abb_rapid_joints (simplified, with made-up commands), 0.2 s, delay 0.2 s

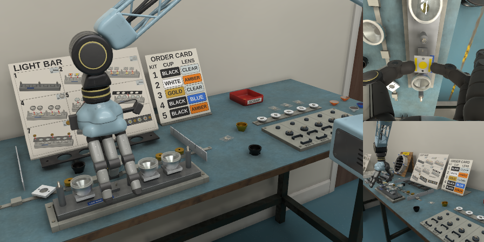R joints -25 59 50 92 -50 56 -97, 451 610 884, -3 0 -100, -99 -15 3, 28, tips 0 -28 158, 30 111 168, 0 23 160, -30 100 173. Torso joints 524. Base. Camera -289 663 1308, 88 -28 -39, -32 -95 -4
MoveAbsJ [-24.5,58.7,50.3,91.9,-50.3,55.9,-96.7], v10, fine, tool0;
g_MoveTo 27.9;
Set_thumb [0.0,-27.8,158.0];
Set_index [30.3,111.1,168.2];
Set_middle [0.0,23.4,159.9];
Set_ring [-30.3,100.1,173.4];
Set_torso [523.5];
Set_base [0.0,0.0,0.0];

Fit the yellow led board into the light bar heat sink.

MoveAbsJ [-25.1,60.0,48.9,92.4,-51.8,53.5,-96.0], v30, fine, tool0;
g_MoveTo 13.3;
Set_thumb [0.0,-25.0,156.3];
Set_index [30.3,111.3,168.3];
Set_middle [0.0,18.7,157.9];
Set_ring [-30.3,100.2,173.3];
Set_base [-0.1,0.1,0.0];
